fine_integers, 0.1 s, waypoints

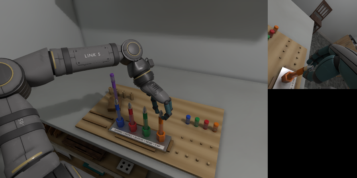R 399 -80 960, 0 -2 -100, -34 -94 2, 17, tips 13 24 104, 20 54 105, 5 54 105. Base. Camera 23 -215 1354, 69 42 -59, 46 -89 -9
39916,-8021,95996,30749,-5352,25,1737,1274,2430,10410,1978,5415,10531,492,5438,10510,0,0,0

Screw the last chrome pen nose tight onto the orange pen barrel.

39877,-7971,95967,31146,3068,89,1618,1200,2374,10410,1975,5422,10529,489,5444,10507,8,56,-2
